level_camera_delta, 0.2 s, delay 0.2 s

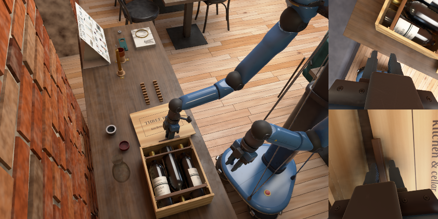R 27 1218 746, -14 96 -23, -34 18 93, 25. L 288 1023 488, -34 92 -21, -52 0 85, 25. Base. Camera 1264, 0 79 61, 100 0 0

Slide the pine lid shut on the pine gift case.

R497501510506502516499 L500500500 B500500500
